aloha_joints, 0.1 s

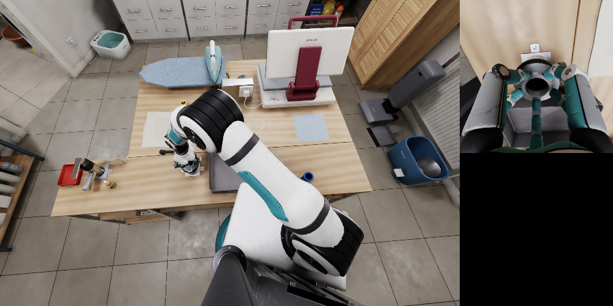R joints -67 59 92 0 29 105, 280 510 114, 0 0 -100, 79 -62 0, 50, tips 0 -32 146, 32 -11 146, 19 28 146, -19 27 146, -32 -10 146. Torso joints 885. Base. Head 17 65. Camera -1 207 1008, 40 12 -91, 29 -96 0
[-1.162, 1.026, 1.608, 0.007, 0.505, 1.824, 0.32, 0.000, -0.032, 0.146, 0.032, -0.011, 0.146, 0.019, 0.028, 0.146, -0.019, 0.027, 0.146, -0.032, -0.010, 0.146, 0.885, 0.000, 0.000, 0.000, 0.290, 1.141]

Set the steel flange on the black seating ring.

[-1.165, 1.030, 1.603, -0.002, 0.505, 2.296, 0.23, 0.000, -0.020, 0.141, 0.014, -0.005, 0.139, 0.009, 0.009, 0.137, -0.008, 0.009, 0.137, -0.012, -0.004, 0.137, 0.885, 0.000, 0.000, 0.000, 0.290, 1.141]
